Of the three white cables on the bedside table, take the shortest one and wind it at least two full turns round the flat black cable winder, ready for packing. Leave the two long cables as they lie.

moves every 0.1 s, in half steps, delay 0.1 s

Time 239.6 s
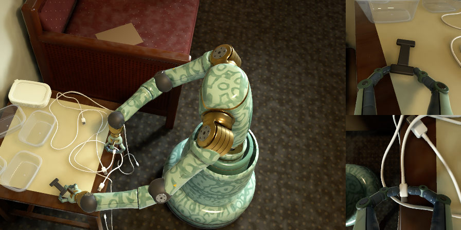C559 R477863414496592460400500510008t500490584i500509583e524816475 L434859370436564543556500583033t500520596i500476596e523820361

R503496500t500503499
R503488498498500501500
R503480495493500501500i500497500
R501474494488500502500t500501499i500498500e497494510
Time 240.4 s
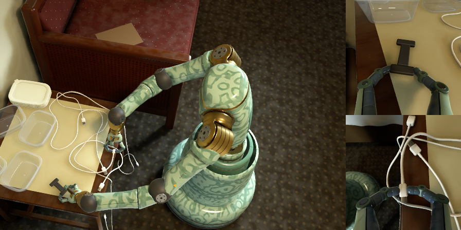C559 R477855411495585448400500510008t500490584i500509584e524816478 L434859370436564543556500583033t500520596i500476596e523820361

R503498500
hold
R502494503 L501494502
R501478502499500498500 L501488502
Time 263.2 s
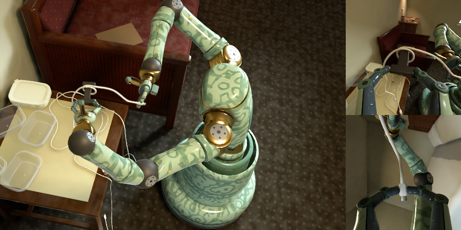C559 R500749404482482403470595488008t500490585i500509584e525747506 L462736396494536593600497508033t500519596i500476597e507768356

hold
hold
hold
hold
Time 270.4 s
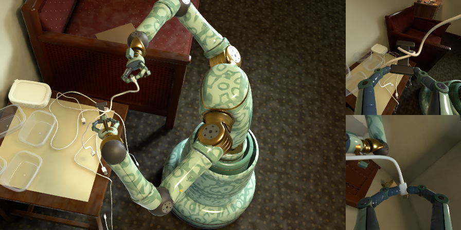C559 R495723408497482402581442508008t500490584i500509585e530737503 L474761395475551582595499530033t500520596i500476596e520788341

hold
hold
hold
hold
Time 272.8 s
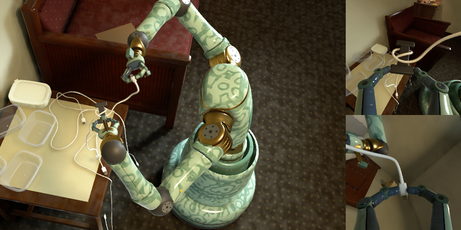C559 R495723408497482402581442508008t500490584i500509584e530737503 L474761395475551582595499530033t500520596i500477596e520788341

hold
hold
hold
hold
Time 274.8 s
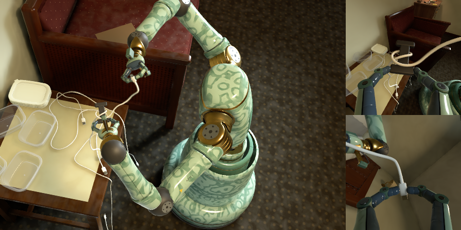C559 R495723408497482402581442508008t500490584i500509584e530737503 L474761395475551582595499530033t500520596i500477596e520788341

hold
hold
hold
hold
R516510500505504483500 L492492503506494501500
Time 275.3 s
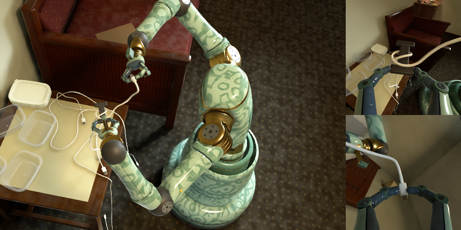C559 R495723408497482402581442508008t500490584i500509584e530737503 L474761395475551582595499530033t500520596i500477596e520788341

R529522498511508468500 L481486505514488502500
R537538491514500469500 L472478507521490504500
R538558487515490470500 L468468508525494506500
R533584484519488459500 L467448506527506509500
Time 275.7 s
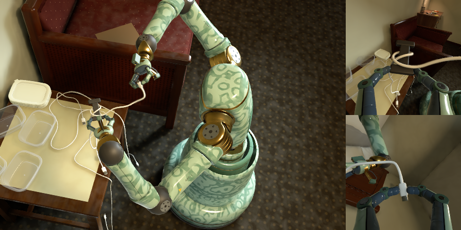C559 R501732406495493400565424502008t500490585i500509584e532736505 L467756396468538587593496536033t500520596i500477596e518789344

R524606486523492446500 L472430504525520509500
R501620502527504440500 L494414499518528506500
R475622520526514443500e494500492 L523404494511530504500
R445604531518514455500 L558412490510526503500
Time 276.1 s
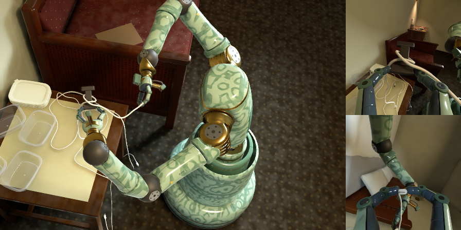C559 R501757406494514401528405485008t500490585i500509583e531736503 L466739395484524596598497517033t500520596i500477596e509780352

R419580533509512467500 L586430486508520501500
R395548519501512479500 L603460482506518501500
R385512500495512491500 L612488480500518500500
R386472476488510502500 L608522481496516501500t500483494i500526491
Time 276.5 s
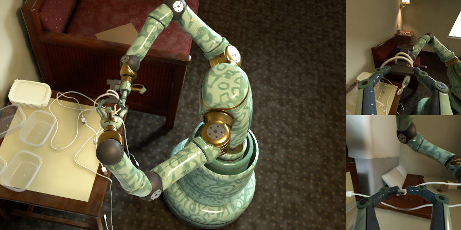C559 R476768408488516402510402483008t500490585i500509583e524740496 L490730391500520598600497501033t500520596i500477596e513778348

R396438460482506509500t500503498i500497500 L597552484493516501500t500479492i500531487
R420410457477500516500 L568580489488522502500t500476490i500534484
R448388460473496521500 L537600496484526502500t500474487i500538480
R489382470470488526500t500503498i500496498 L500604503471528505500t500472485i500540476
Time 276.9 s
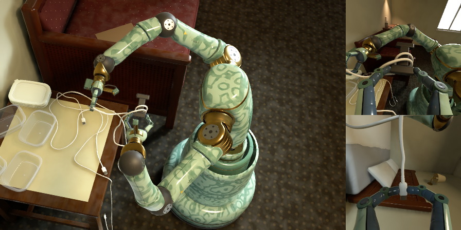C559 R461747399489497401522402500008t500490584i500509584e518744479 L502749389515531594599497485032t500519596i500477596e521791342

R531386481472482532500i500495497 L466598509459522510500t500469482i500543471e498508504
R565406492479486537500t500503499i500496498e515474509 L438578516449500513500e498470491
R592430496485494542500e524464540 L425554518446476512500e497446487
R600460510499500547500 L427526520453454509500e492446493
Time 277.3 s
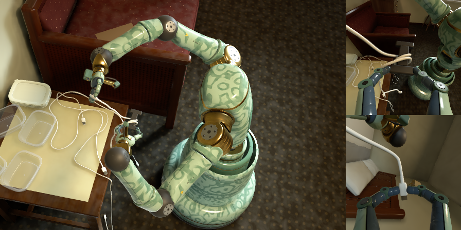C559 R473730396500482402545412516008t500490584i500509584e521739481 L490764391511560579599499487031t500519596i500477596e521787340

R596490521513504546500 L434504519468440505500
R588512530522506541500 L445484518486432501500
R577528536525506539500 L457472519504430502500t500472485i500541476
R564544536527508534500 L467464516525436509500t500479491i500533486
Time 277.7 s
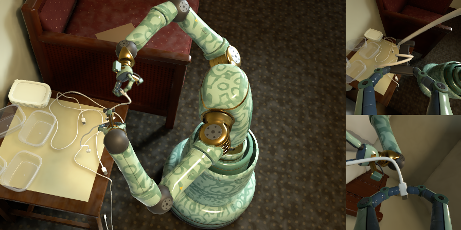C559 R492732402500496400571430502008t500490585i500509584e531732496 L476763395474570567594501535031t500519596i500477596e520781341

R553556535529510530500e531494549 L477458513539448517500t500485495i500524492e517516489
R536564530530512525500e523498538 L488456507551466526500e528530483
R520566525526514520500e517496522 L495456504559484532500
R507558515521514514500 L502464499551500529500
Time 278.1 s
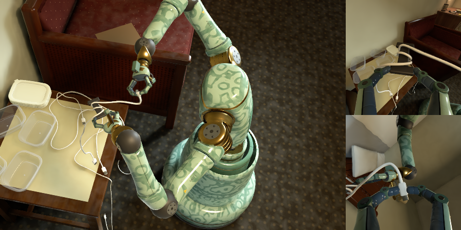C559 R499748409488518402583448480008t500490585i500509584e537731504 L472752396445531578581497559033t500520596i500476596e526786337

R497544510515514509500 L506470498537512521500
R492532506509508505500 L506476498528516516500
R492524503507502502500 L506482498520516512500
R497512502 L506490501511510507500
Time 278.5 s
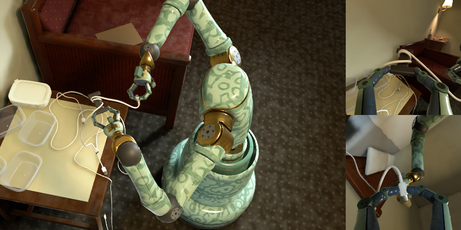C559 R497755410483524405584453473008t500490585i500509584e536731505 L473747396452510587587496549033t500520596i500476596e527793338

hold
hold
hold
R503500500
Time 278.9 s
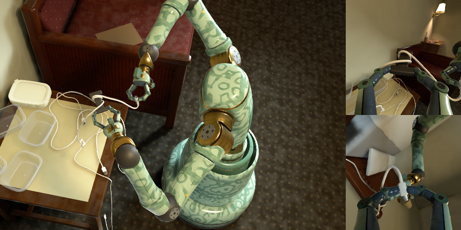C559 R497755410483524405584453473008t500490585i500509584e536731505 L473747396452509587587496548033t500520596i500476596e526793338

hold
hold
L503498500
hold
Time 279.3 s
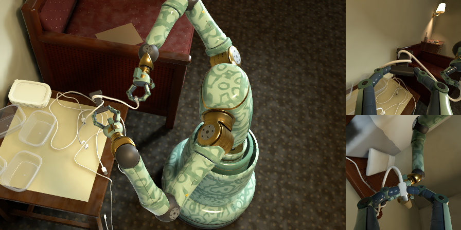C559 R497755410483524405584453473008t500490585i500509584e536731505 L473747396452509587587496548033t500520596i500476596e526793338

hold
hold
hold
hold
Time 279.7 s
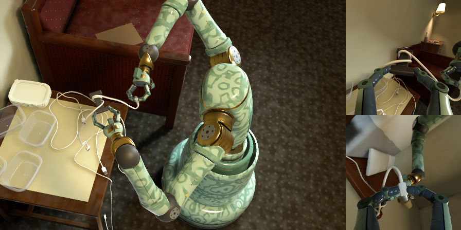C559 R497755410483524405584453473008t500490585i500509584e536731505 L473747396452509587587496548033t500520596i500476596e526793338

hold
hold
hold
hold
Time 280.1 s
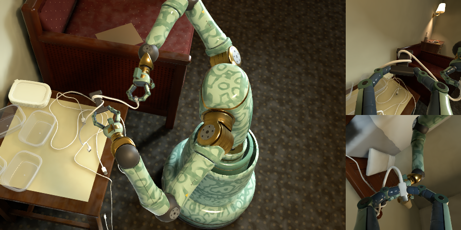C559 R497755410483524405584453473008t500490585i500509584e536731505 L473747396452509587587496548033t500520596i500476596e526793338

hold
hold
hold
hold
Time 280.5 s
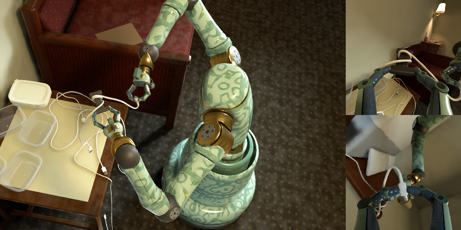C559 R497755410483524405584453473008t500490585i500509584e536731505 L473747396452509587587496548033t500520596i500476596e526793338

hold
hold
hold
hold
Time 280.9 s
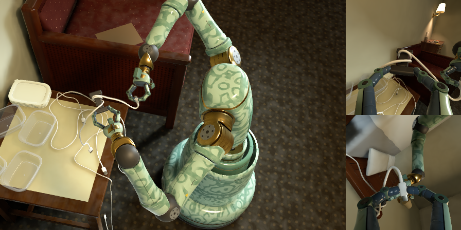C559 R497755410483524405584453473008t500490585i500509584e536731505 L473747396452509587587496548033t500520596i500476596e526793338

hold
hold
hold
hold
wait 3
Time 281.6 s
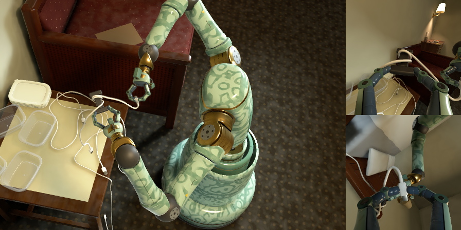C559 R497755410483524405584453473008t500490585i500509584e536731505 L473747396452509587587496548033t500520596i500476596e526793338

hold
hold
hold
hold
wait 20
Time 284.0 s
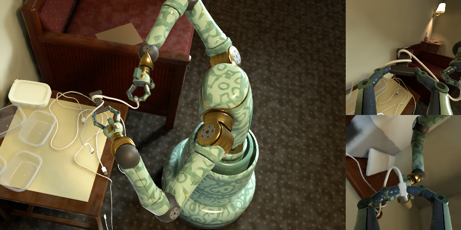C559 R497755410483524405584453473008t500490585i500509584e536731505 L473747396452509587587496548033t500520596i500476596e526793338

hold
hold
hold
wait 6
R501500502500500503500
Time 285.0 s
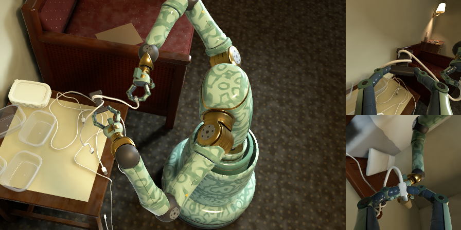C559 R497755410483524405584453473008t500490585i500509584e536731505 L473747396452509587587496548033t500520596i500476596e526793338

R498512494502500509500 L502500503504500502500
R493526488502498516500 L502500503511500504500
R485536481503494520500 L503502500515500506500
R480538478505494522500 L504504502516500508500
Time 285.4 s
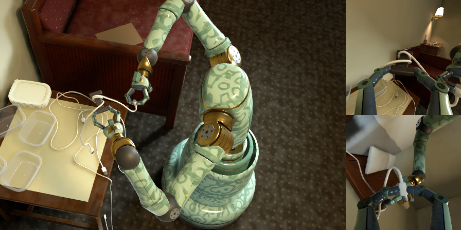C559 R494761407482524405590464474008t500490585i500509584e531736504 L473748396452500588588495548033t500520596i500476596e527797339

R478534479505494522500 L504504502515500509500
R480526485503496520500t500501499i500497498 L502502503513500507500
R490514490t500501500i500499500
Rt500499500i500501500
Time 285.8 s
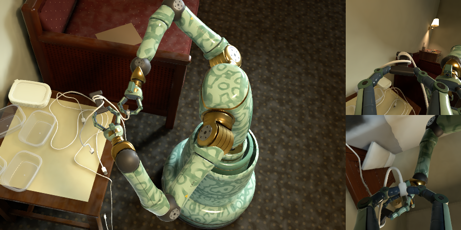C559 R491766403482524405594475476009t500490585i500509585e525742501 L473749396452492588588494547033t500520596i500476596e528802341

R501498502500500500500t500497500i500503500 L503498500
Rt500495500i500505499
Rt500489500i500511499
Rt500488500i500511500
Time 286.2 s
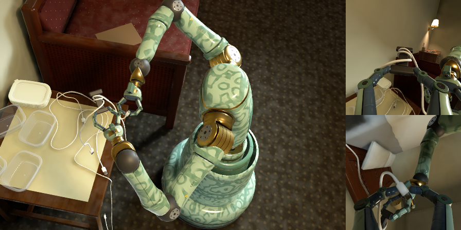C559 R491766403482524405594475476025t500481585i500517584e525742500 L473749396452492588588494547033t500520596i500476596e528802341

Rt500493500i500506500
Rt500499500
Rt500502499i500499500
R502498503
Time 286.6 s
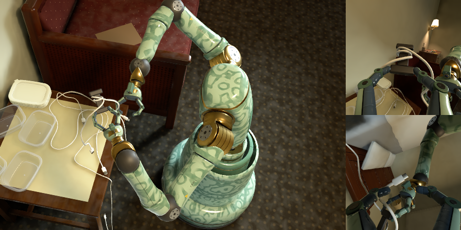C559 R491766403482524405594475476032t500478584i500521584e525742500 L473749396452492588588494547033t500520596i500476596e528802341

R506496511
R506494521t500501500
R510488538498502494500
R515486554498504484500
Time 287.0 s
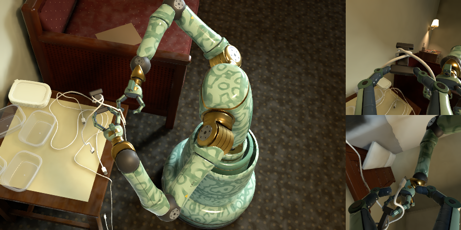C559 R492765408482524405593473475030t500479584i500520584e528741504 L473749396452492588588494547033t500520596i500476596e528802341

R519488569494508469500
R525494577491510456500
R532502585489512447500
R536506587488514443500
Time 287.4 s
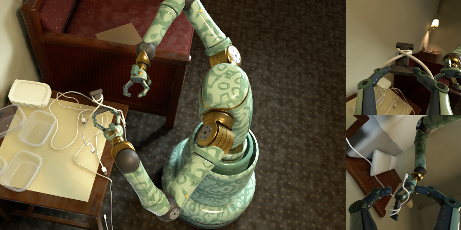C559 R496764424482524405578445471030t500479584i500520584e539738516 L473749396452492588588494547033t500520596i500476596e528802341

R537508585489514445500
R534510578490512449500e563504544
R526508559493510462500e545514534
R517504538497506477500e526510520
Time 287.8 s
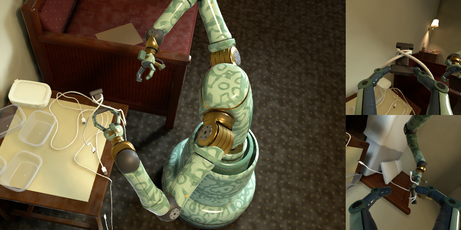C559 R503766440482524405550419470030t500479584i500520584e553739526 L473749396452492588588494547033t500520596i500476596e528802341

R508502517498502488500e511502507
R504500505
hold
hold
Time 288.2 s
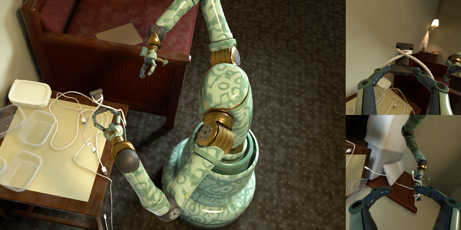C559 R504766443482524405545416470030t500479584i500520584e555739527 L473749396452492588588494547033t500520596i500476596e528802341

hold
hold
hold
R500500500
hold
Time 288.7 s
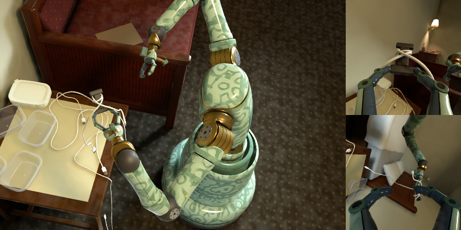C559 R504766443482524405545416470030t500479584i500520584e555739527 L473749396452492588588494547033t500520596i500476596e528802341

hold
hold
hold
hold
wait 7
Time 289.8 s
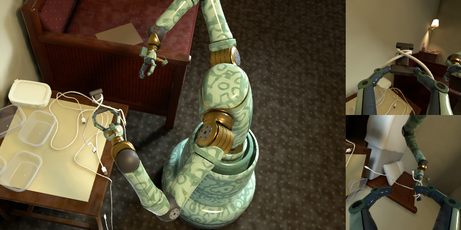C559 R504767443482524405545416470030t500479584i500520584e555739527 L473749396452492588588494547033t500520596i500476596e528802341

hold
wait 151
R500500500499502498500t500499500i500502500
R485504494494506487500t500497500i500503500
R467512488489510473500
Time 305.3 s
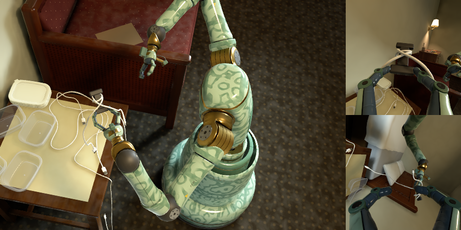C559 R502767442481523405541414471032t500478584i500521584e553739526 L473749396452492588588494547033t500520596i500476596e528802341

R452522482482514458500
R442530475477516449500
R435542467474520439500
R432552462471522431500
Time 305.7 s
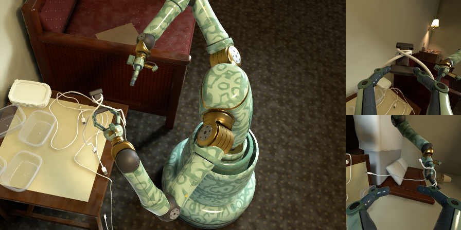C559 R489774436477516404502401483036t500476584i500523584e540745522 L473749396452492588588494547033t500520596i500476596e528802341

R431564455466522425500
R435574450463524422500e424576456
R442584446463524417500
R449590446461524416500
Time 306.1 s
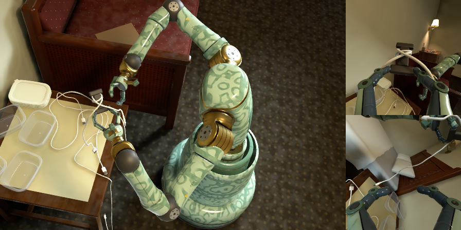C559 R474790425467508406445417513036t500476584i500523584e524762513 L473749396452492588588494547033t500520596i500476596e528802341

R461594447461522419500
R472594448462522420500
R483588450466520425500e478584446
R491582456468518434500e486572450
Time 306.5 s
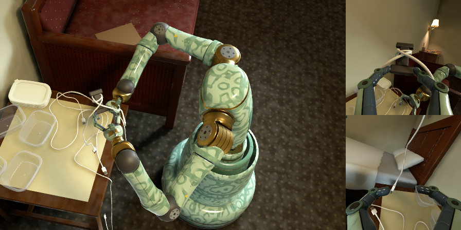C559 R467811414456505410414470541036t500476584i500523584e516782502 L473749396452492588588494547033t500520596i500476596e528802341

R497568464474516444500e492560458
R502554473481514457500e498548468
R504528486489508476500e501526482
R505506496
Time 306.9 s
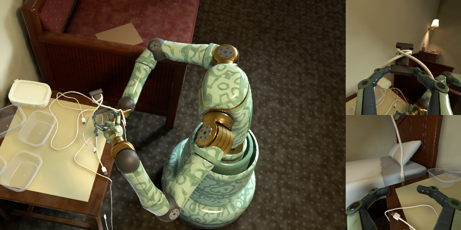C559 R466823408449507414414507551036t500476584i500523584e516792495 L473749396452492588588494547033t500520596i500476596e528802341

R503498500
hold
hold
hold
hold
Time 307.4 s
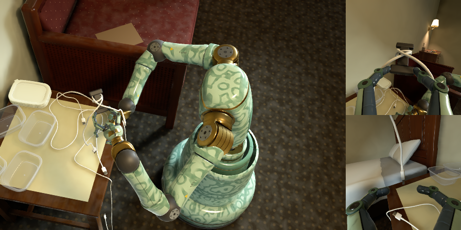C559 R466823408450507414414506551036t500476584i500523584e516792495 L473749396452492588588494547033t500520596i500476596e528802341

R504496502
R504494502
hold
hold
hold
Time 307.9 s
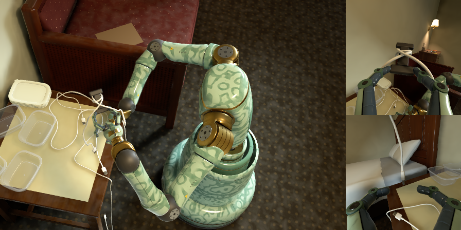C559 R466822408450507414414506551036t500476584i500523584e516792495 L473749396452492588588494547033t500520596i500476596e528802341

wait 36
R501498494t500501500i500499500
R496498488t500502500
R490500477t500504499i500496499
R485500468t500503500i500497500
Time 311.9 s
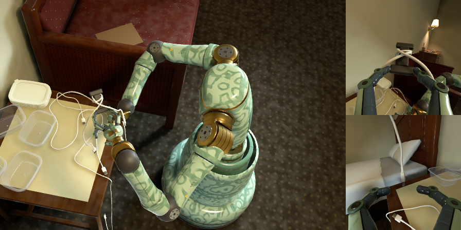C559 R464823404450507414414506551031t500479584i500521584e515793492 L473749396452492588588494547033t500520596i500476596e528802341

R481500464t500501500i500497500
R483500465t500502501i500497501
R487500474t500499500i500498500
R493500485t500503499i500494498
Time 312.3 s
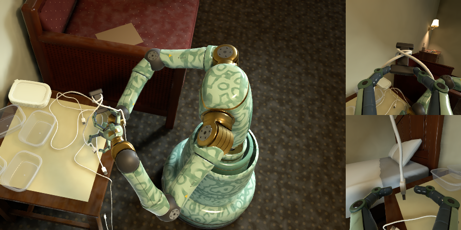C559 R460823398450507414414506551027t500480584i500518584e513794483 L473749396452492588588494547033t500520596i500476596e528802341

Rt500501500i500498500
Rt500504499i500494498
R503496500t500501501i500502502
Rt500504500i500496501
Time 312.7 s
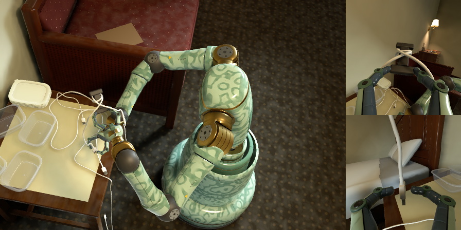C559 R460823397450507414414506551020t500483584i500515584e513794482 L473749396452492588588494547033t500520596i500476596e528802341

Rt500504501
Rt500504500i500495500
Rt500503500i500495500
Rt500503500i500495500
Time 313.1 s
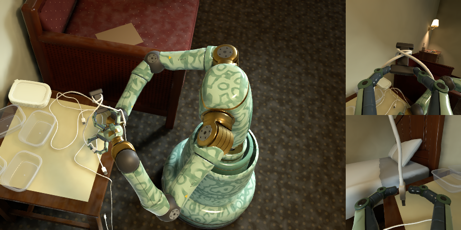C559 R460823397450507414414506551010t500488584i500509585e513794482 L473749396452492588588494547033t500520596i500476596e528802341

Rt500503500i500495500
Rt500504500i500495500
Rt500504500i500495500
Rt500501499i500497498
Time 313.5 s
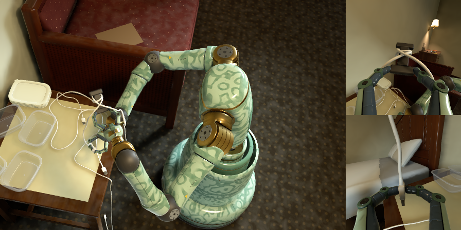C559 R460823397450507414414506551005t500491585i500506586e513794482 L473749396452492588588494547033t500520596i500476596e528802341

Rt500503496i500493494
Rt500506495i500489491
Rt500507495
Rt500508496i500489493
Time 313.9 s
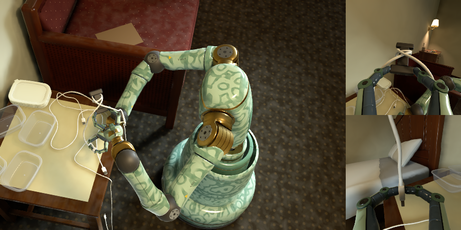C559 R460823397450507414414506551004t500491584i500505584e513794482 L473749396452492588588494547033t500520596i500476596e528802341

hold
hold
Ri500488492
hold
R516496508498494491500 L496494498496500498500
